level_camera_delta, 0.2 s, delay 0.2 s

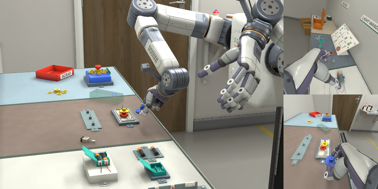R 0 593 1587, -53 85 1, 3 0 100, 23, tips 17 20 107, 17 73 108, 6 43 64, -9 41 57, -21 40 52. L 155 302 972, -77 63 -8, -27 -21 94, 96, tips 15 12 123, 21 -106 124, 4 -106 125, -13 -107 122, -28 -104 102. Base. Camera 652, 0 31 95, 100 -1 0

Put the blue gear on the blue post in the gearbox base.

R456486580499535501485t499506498i501493498m500502498r499503498l500502498 L500500500500500500500
